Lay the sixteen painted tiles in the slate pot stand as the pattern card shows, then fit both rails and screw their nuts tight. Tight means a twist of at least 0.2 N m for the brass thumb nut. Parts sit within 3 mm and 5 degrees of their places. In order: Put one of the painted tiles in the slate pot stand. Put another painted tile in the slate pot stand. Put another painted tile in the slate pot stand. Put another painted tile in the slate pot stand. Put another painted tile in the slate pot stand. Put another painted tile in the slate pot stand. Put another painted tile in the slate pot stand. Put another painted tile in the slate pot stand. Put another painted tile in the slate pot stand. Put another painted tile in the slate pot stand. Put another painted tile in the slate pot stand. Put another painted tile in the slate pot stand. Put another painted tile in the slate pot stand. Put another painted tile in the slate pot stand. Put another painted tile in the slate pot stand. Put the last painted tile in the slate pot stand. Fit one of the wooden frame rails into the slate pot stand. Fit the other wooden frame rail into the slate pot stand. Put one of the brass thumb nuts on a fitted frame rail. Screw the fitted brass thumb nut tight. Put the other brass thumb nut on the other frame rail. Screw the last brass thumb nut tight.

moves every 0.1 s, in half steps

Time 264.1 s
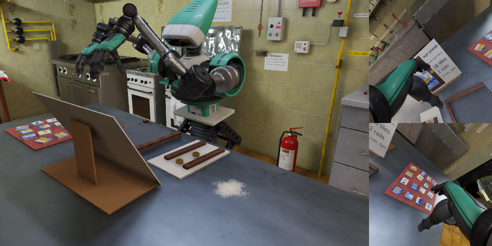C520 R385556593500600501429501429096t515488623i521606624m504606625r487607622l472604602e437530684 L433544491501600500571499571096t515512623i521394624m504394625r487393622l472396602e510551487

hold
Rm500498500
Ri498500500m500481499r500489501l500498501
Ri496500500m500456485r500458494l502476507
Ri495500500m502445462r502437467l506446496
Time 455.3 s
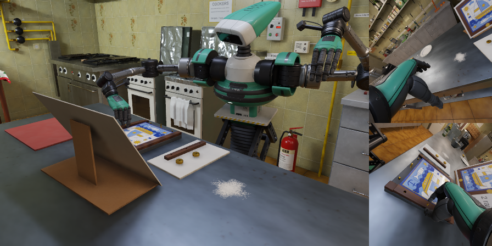C520 R433609540505600498569495428011t515528624i515564625m507545563r490543556l478542551e454559627 L604544461492599487553515583096t515512623i521394624m504394625r487393622l472396602e683552515

R503478499t500497500i500503500
R511464492t500492500i500508500m500498503r500499504l500498503
R523456481t500492500i500509500m500500506
R548468459m500500506r500498507l501498506
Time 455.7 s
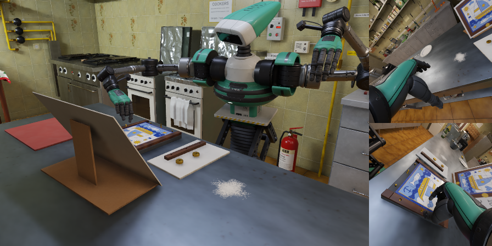C520 R437601537505600498569495428022t515521624i515572625m507544567r490542559l478540553e454558627 L604544461492599487553515583096t515512623i521394624m504394625r487393622l472396602e683552515

R573484441m499500506l500500504e493490478
R589496427m499499505r500500503l501500502
R595496421m500499504r500500502l500500502
R598498420499500502500r500500502
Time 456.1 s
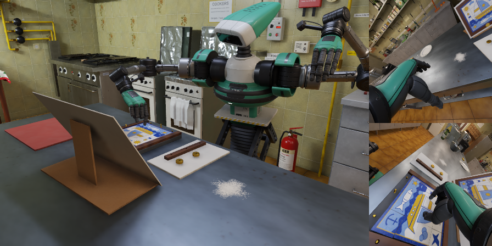C520 R456600521505600499569496428024t515520624i515574625m506543573r490541564l478540557e452557620 L604544461492599487553515583096t515512623i521394624m504394625r487393622l472396602e683552514

R599498421
R599500421r500500502l500500501
R598500418r500499501e499494428
R598500418l501500501e503492420
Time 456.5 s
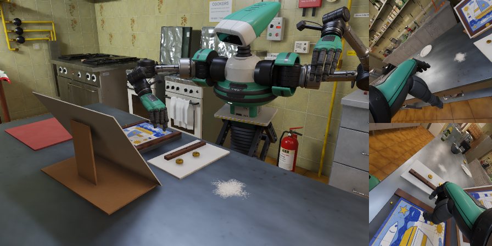C520 R478600504504600499569496428024t515519624i515574625m507543574r490540566l478540559e452557605 L604544461492599487553515583096t515512623i521394624m504394625r487393622l472396602e683552514

R598502420497502501500e508494419
R593522424e513502419
R583534430
R562542449
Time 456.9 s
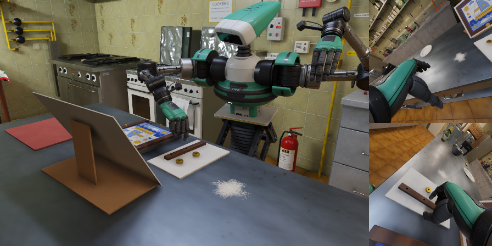C520 R497606489503600498569497428024t515519624i515574625m507543574r490540566l479540559e455557588 L604544461492599487553515583096t515512623i521394624m504394625r487393622l472396602e683552515

R537538467
R516522486
R504508497
R500500500500500500500
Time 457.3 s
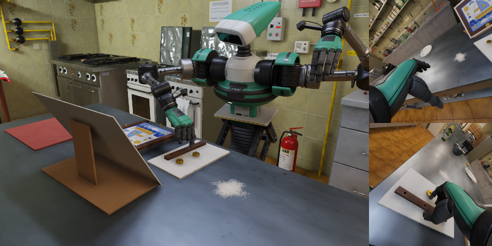C520 R501610486503600498569496428024t515519624i515574625m507543574r490540566l479540559e456559583 L604544461492599487553515583096t515512623i521394624m504394625r487393622l472396602e683552515

hold
hold
R499510502
R498522504497502501500
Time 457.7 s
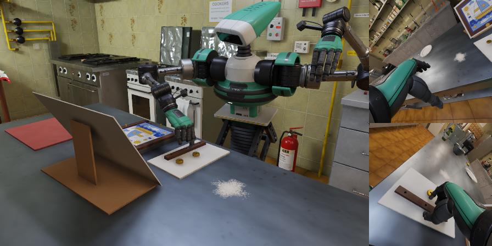C520 R501611486503600498569496428024t515519624i515574625m507543574r490540566l479540559e456559583 L604544461492599487553515583096t515512623i521394624m504394625r487393622l472396602e683552515

R498526504
R499522502
R500514500
hold
hold
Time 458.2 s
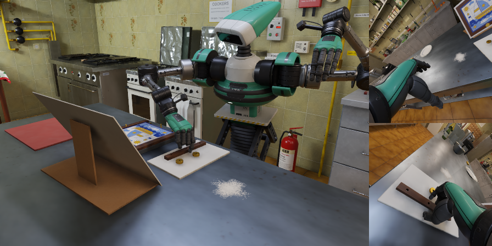C520 R500615486503600497568496427024t515519624i515574625m507543574r490540566l479540559e456561583 L604544461492599487553515583096t515512623i521394624m504394625r487393622l472396602e683552515

Rt500505500i499496500
hold
Ri500496500
R500504500t500505500i500495500
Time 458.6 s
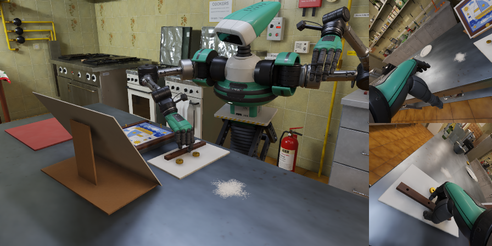C520 R500615486502600497568496427020t515522624i515570625m507543574r490540566l479540559e456561583 L604544461492599487553515583096t515512623i521394624m504394625r487393622l472396602e683552515

Rt500505500i500495500
Ri500495500
Rt500505500i500495500
Rt500505500i500495500
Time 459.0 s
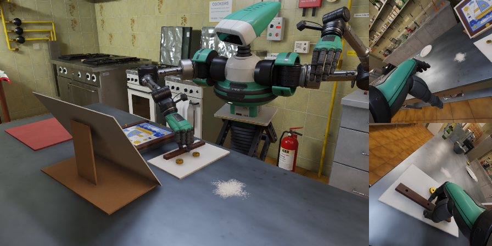C520 R500615486502600497568496427014t515525625i515564626m507543574r490540566l479540559e456561583 L604544461492599487553515583096t515512623i521394624m504394625r487393622l472396602e683552515

Rt500506500i500495500
Rt500506500i501494500
Rt500507500i501494500
Rt500504499i500497499
